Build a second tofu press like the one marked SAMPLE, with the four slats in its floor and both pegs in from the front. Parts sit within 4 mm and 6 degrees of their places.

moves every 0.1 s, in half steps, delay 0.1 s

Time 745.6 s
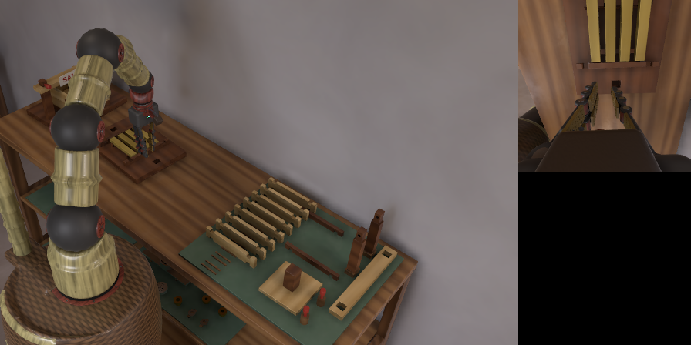C540 R422809641500600500568500573026e414669562

R590492434500498498500
R590492434
R590494434
R591494436500498498500
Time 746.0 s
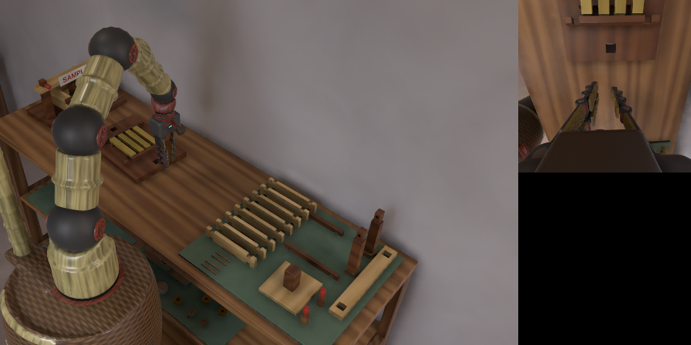C540 R441808627500600500567500574026e424664554

R589494436
R588492434498498498500
R590492434
R593492436500498498500
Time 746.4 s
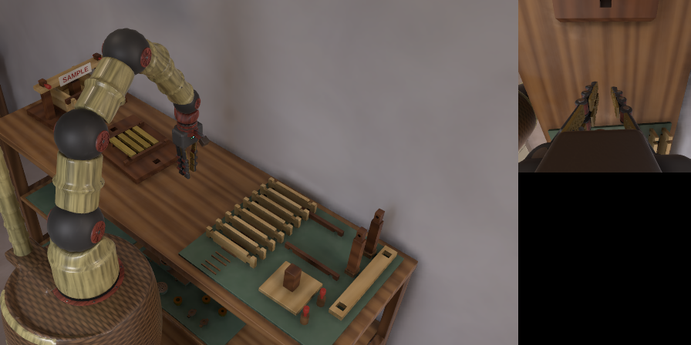C540 R460808613500600500567500575026e433661547

R591494436
R591492436
R591492436500498498500
R590492434
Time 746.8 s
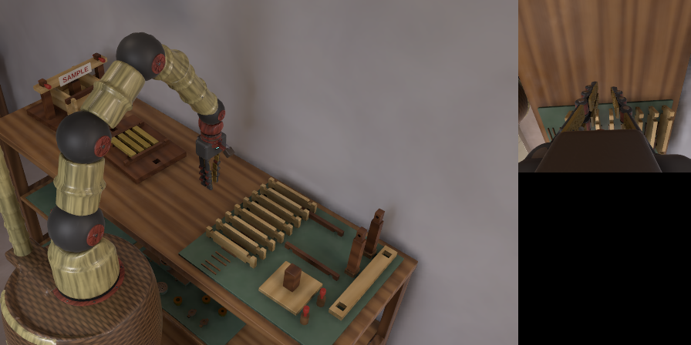C540 R480807600500600501566500575026e442660540

R590494434498498498500
R590494434
R591496436
R589498438500498498500
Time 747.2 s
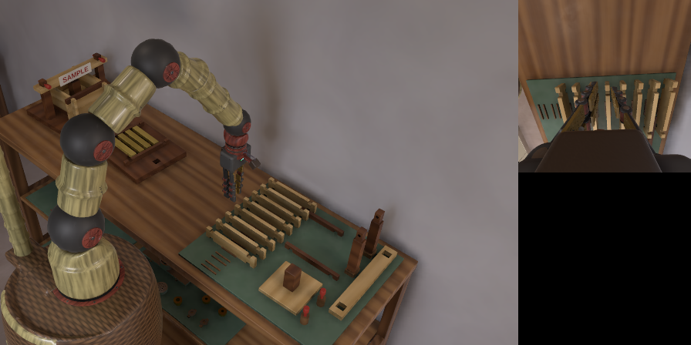C540 R499806586500600500565500576026e452660533

R578508446
R557518458
R535518475
R515506488
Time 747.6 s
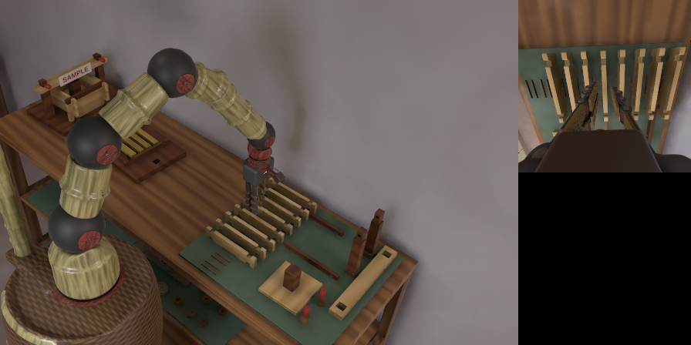C540 R516808575499600501564500577026e461662528

hold
hold
hold
R498498500
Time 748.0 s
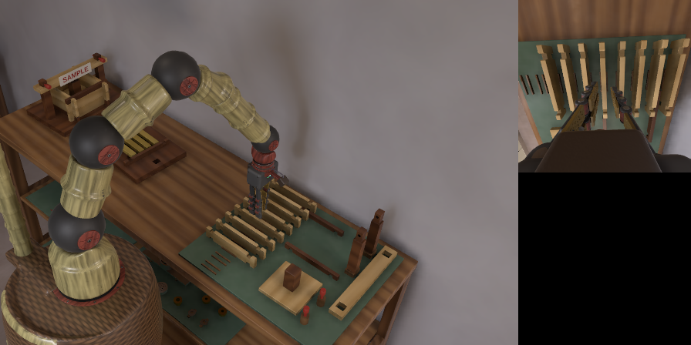C540 R518809573500600500564500577026e462663528

hold
R498498502
hold
hold
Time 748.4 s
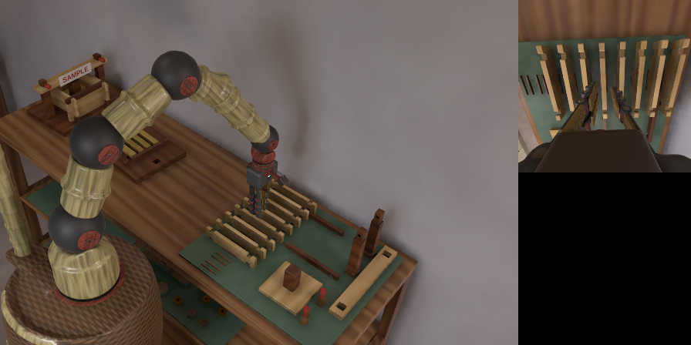C540 R517810574500600500564500577026e462663528

hold
R499524496
R499550494
R499554494500500502500
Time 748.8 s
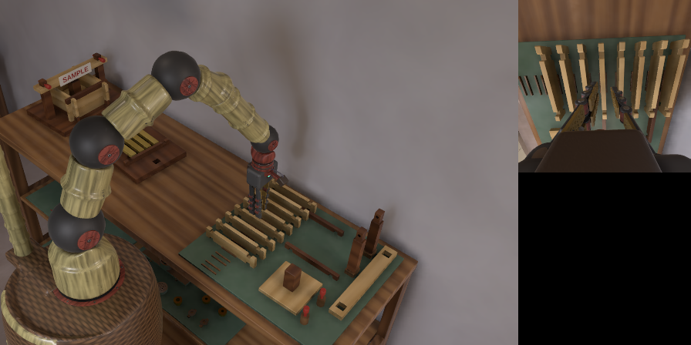C540 R517811574501600500564500577026e463664529

R500538498
R498520498
hold
hold
